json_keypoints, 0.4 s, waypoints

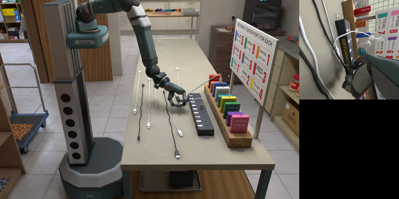R 578 -391 31, 11 -64 -76, 99 3 12, 0, tips 18 35 106, 19 56 108, 6 44 67. Base. Camera 452 -1497 639, -2 89 -45, 100 2 -1
{"arm": {"points": [564.4, -314.4, 122.4, 567.6, -391.3, 29.8, 587.5, -390.7, 32.2], "thumb": [18.1, 35.3, 106.0], "index": [18.5, 56.2, 107.8], "middle": [6.4, 43.8, 67.2]}, "base": [0.0, 0.0, 0.000]}

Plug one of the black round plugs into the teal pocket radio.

{"arm": {"points": [568.6, -293.7, 139.8, 592.9, -359.7, 42.1, 611.2, -361.5, 49.9], "thumb": [17.8, 36.8, 105.1], "index": [18.8, 53.7, 106.6], "middle": [6.3, 43.8, 67.1]}, "base": [0.0, 0.0, 0.001]}
